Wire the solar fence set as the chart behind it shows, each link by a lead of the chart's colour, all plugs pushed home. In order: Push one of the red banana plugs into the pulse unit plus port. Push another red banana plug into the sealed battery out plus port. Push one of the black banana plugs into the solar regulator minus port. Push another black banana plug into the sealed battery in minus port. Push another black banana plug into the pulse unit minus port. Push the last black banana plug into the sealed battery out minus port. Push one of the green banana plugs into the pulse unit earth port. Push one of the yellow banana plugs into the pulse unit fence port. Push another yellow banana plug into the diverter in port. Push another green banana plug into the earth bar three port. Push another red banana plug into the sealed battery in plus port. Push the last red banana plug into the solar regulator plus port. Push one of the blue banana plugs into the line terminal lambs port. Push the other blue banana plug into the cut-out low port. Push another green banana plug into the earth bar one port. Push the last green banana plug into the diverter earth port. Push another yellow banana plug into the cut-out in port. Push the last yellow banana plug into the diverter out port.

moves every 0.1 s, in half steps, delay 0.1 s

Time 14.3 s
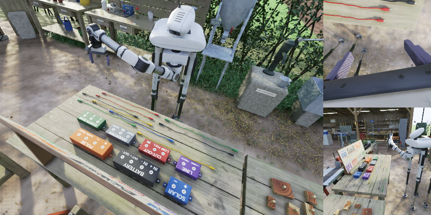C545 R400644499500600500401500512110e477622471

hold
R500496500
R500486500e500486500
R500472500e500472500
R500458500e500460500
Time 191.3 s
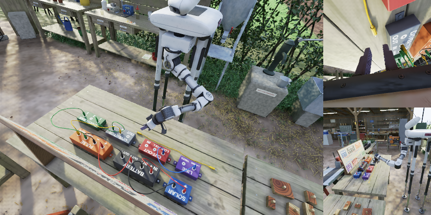C545 R487694395437577515459484410025e591664443

R513524492526476512500
R506512497515488506500
hold
hold
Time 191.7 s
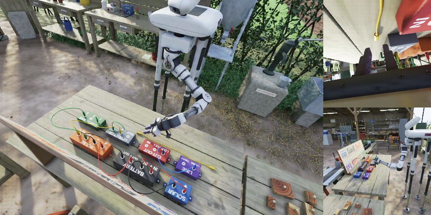C545 R490699393428567517477500403025e592671449

hold
R482516503
R464534505
R453548509
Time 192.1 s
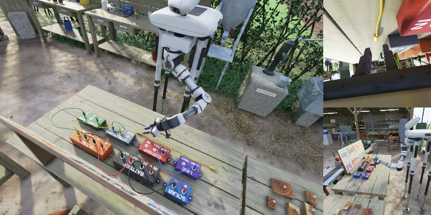C545 R488701393428567518476500403025e591671449

R457550508
R471544506
R484532504498498500500
R494518503
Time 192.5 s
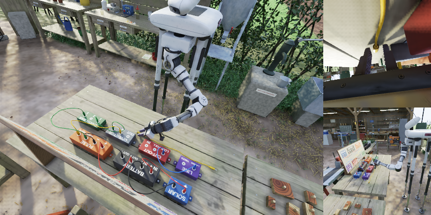C545 R480709395428567518476500403025e587676447

R498510502500500500475
hold
hold
hold
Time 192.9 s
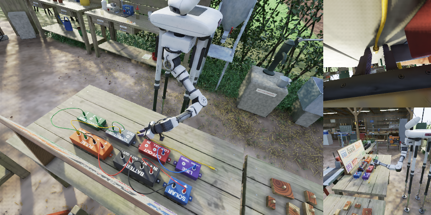C545 R480710395427566517477500403025e586677448

hold
hold
hold
hold
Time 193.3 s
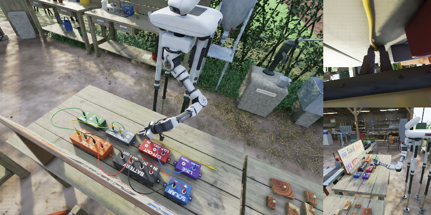C545 R480710395427566517477500403012e586678448

R498486500e505486493
R498458500498502498500e508474487
R499426506495510495500e508452471
R497410519490518485500e504430455
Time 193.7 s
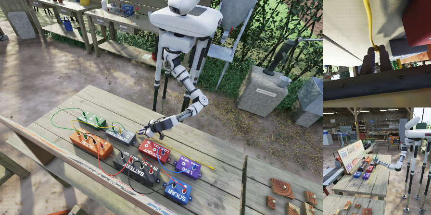C545 R480707395428567517476499403012e587675447

R486406542484530474500e496410442
R475410568479538469500e483400436
R467428592477540467500e475404439
R461452609475540469500e462416443
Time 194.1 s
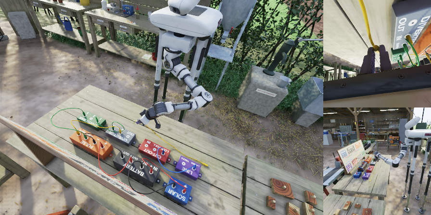C545 R476686405446581522455494411012e586658436

R458474617474540471500e448424445
R458490619474540471500e431428443
R461498623472538474500e417432445
R472500615472538476500e408436450
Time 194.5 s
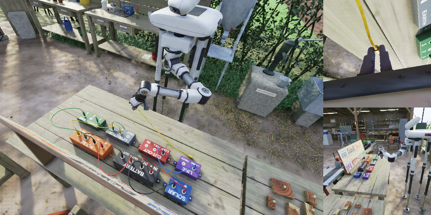C545 R468682429470594517431491428012e576642424

R513500567471538478500
R560500508471538480500
R588496451471538482500
R592496420469536482500e570460535
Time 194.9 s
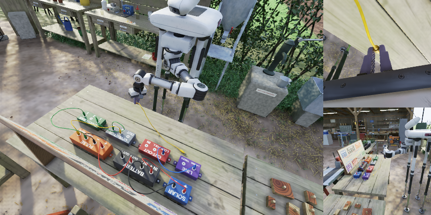C545 R472681439488599502413490452012e566630419

R590498405467536484500e577464544
R585500399468538486500e573472548
R580502394466538489500e574482552
R569504389466538491500e566488551
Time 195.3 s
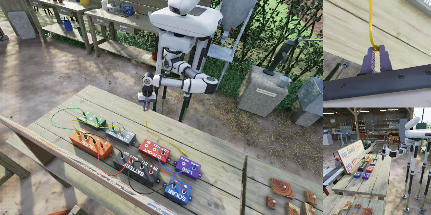C545 R490681420496598482403492479012e581624427

R552508382465538493500e551498543
R535510376465538495500e541506535
R514516373465538499500e527514522
R496520373464540501500e509526509
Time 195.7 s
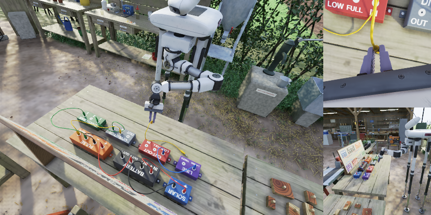C545 R501683395492591460400495507012e592623436

R478520384464540503500e502530500
R470520401464540505500
R469516426470534504500
R474512447477526505500
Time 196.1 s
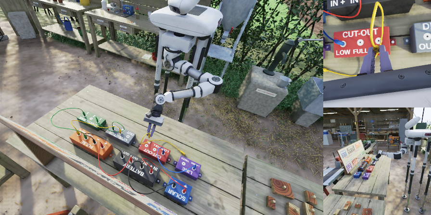C545 R497687373478579443406499535012e594628437

R482506470486514504500
hold
hold
hold
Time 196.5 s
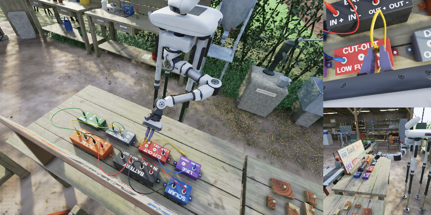C545 R494688368471574439410501543012e594633437

hold
hold
R498500500
hold
hold
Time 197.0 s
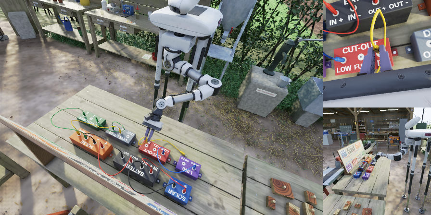C545 R494688368471574439410500543012e594633437

hold
R503520504
R505538505
R502538498
R497524490
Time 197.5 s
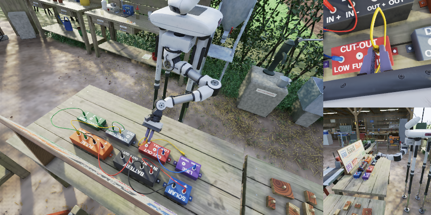C545 R494692369471574439410500543012e594635437

R497516494
R500514500
R500510500
R500508500
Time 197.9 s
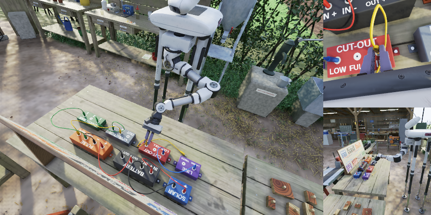C545 R494695367471574439410500543012e593638437

hold
hold
R500516500
R500524500
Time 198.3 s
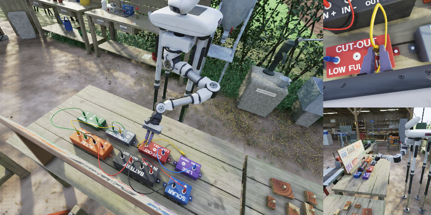C545 R494696367471573439410500543012e593639437

R500528500
R500532500
R500532500
hold
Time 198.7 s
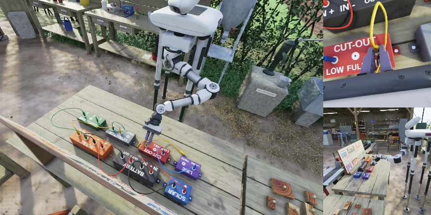C545 R494698368471572438410500543012e594641438

hold
R500512500
R500500500508500497510
R500498500
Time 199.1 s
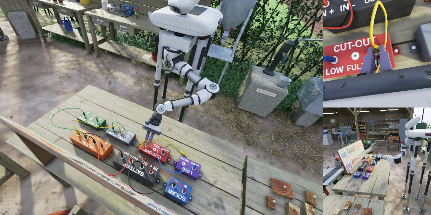C545 R494698368471572437410500543012e594642438

hold
hold
R500498502500500500500
hold
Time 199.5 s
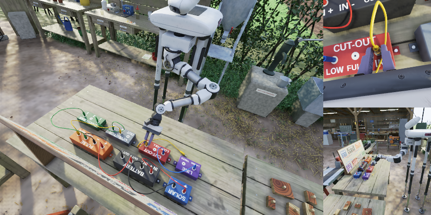C545 R494698368471574439410500543022e593640437

R500500502
R503496508
R508492517502502500500
R516486528507510495500
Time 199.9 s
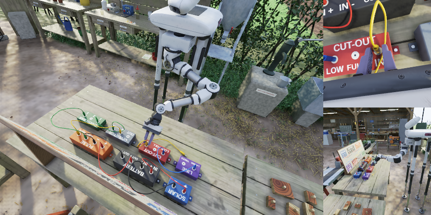C545 R494697368471574439410500543022e594640438

R519482538512522488500e520434513
R526478543519534479500
R531478548525542474500
R536476552526546472500
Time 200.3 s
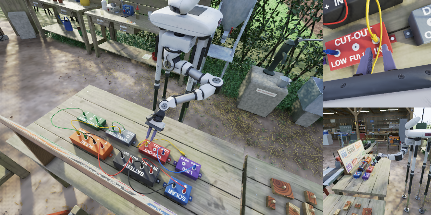C545 R498694375470581449416503555022e597629440

R538478551524548470500
R541480549522548469500
R545480544522546467500
R551482535519544465500
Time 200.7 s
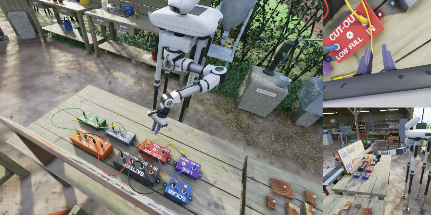C545 R506689386475593473440507580022e597613443

R558484522515544466500
R561488501513544466500e483466494
R562490483511544464500e476468487
R558494470507544463500e473482480
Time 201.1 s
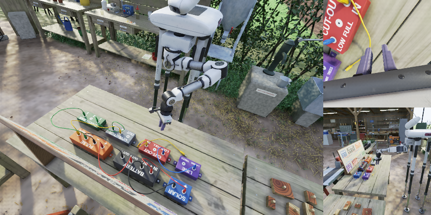C545 R517686390493599489469509595022e595605443

R553498460505544463500e476510473
R550502455503544463500e474510471
R548506455501544462500
R546512457497546462500
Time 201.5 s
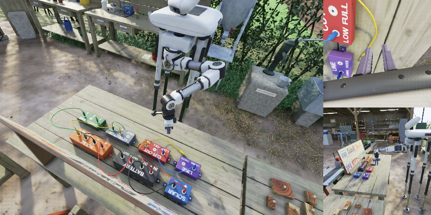C545 R528686383515598492502508600022e590605438

R545522459495546462500
R543532464491546463500
R540538468488546461500e486510484
R531538477487546463500e494524487
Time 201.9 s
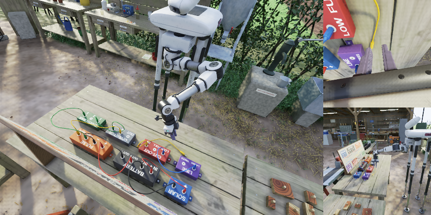C545 R538690375537591480536506593022e585603434

R522538483487544463500
R516532488486538470500
R511522492489530477500
R506512497494518489500
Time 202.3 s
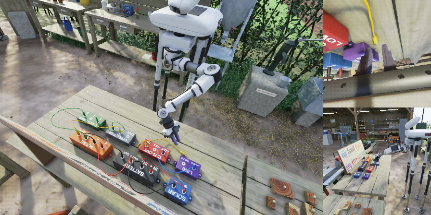C545 R543697371549577459563501578022e583606432

hold
hold
hold
R514516486
